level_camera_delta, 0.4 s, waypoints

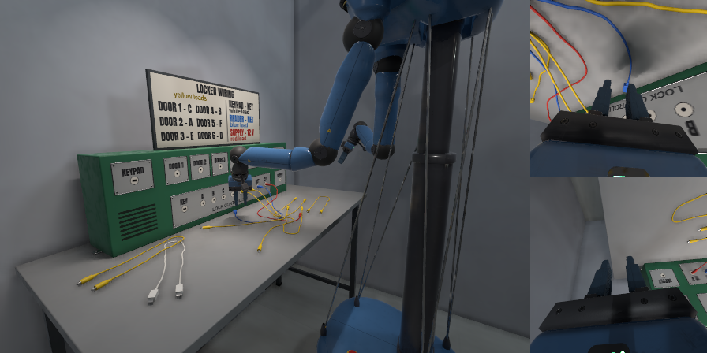R 462 167 1483, -42 88 21, -45 0 -89, 28. L -113 283 1026, -5 93 37, -99 0 -12, 28. Base. Camera 1157, 0 17 99, 100 2 0

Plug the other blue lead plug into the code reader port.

R499501501500500500500 L465517554502497500500 B500500500
